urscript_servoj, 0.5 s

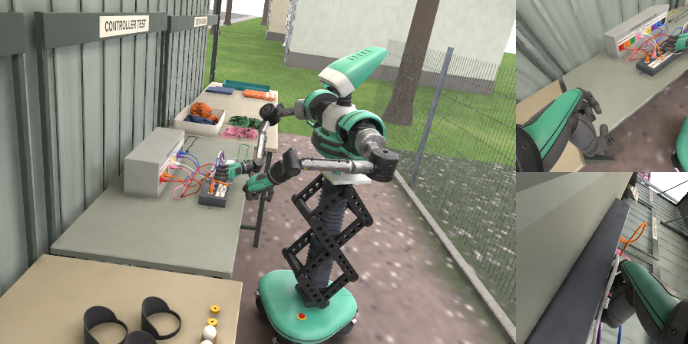R joints 68 50 -115 107 -44 -61 45, 532 -182 884, 87 -44 -21, 46 89 4, 13, tips 17 28 106, 17 67 107, 6 44 69, -10 41 61, -22 41 56. L joints 78 80 -74 82 120 -66 -29, 487 406 1041, -16 -25 -95, -86 51 1, 12, tips 17 -28 106, 17 -66 108, 7 -44 74, -9 -40 66, -21 -39 60. Torso joints 314. Base. Camera 896 1629 1646, -29 -89 -36, -96 25 13
servoj([1.1936, 0.8777, -2.0097, 1.8646, -0.7718, -1.0664, 0.7812]) # right
rq_move(220) # right
set_thumb([0.017, 0.028, 0.106]) # right
set_index([0.017, 0.067, 0.107]) # right
set_middle([0.006, 0.044, 0.069]) # right
set_ring([-0.010, 0.041, 0.061]) # right
set_little([-0.022, 0.041, 0.056]) # right
servoj([1.3538, 1.3929, -1.2857, 1.4379, 2.0898, -1.1521, -0.5126]) # left
rq_move(223) # left
set_thumb([0.017, -0.028, 0.106]) # left
set_index([0.017, -0.066, 0.108]) # left
set_middle([0.007, -0.044, 0.074]) # left
set_ring([-0.009, -0.040, 0.066]) # left
set_little([-0.021, -0.039, 0.060]) # left
set_torso([0.314])
set_base([0.000, 0.000, 0.0000])

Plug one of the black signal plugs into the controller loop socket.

servoj([1.2479, 0.9470, -2.0065, 2.0503, -0.6802, -1.1288, 0.7057]) # right
rq_move(222) # right
set_middle([0.006, 0.044, 0.074]) # right
set_ring([-0.010, 0.041, 0.066]) # right
set_little([-0.022, 0.040, 0.059]) # right
set_index([0.018, -0.066, 0.107]) # left
set_middle([0.007, -0.044, 0.075]) # left
set_base([0.000, 0.000, 0.0001])
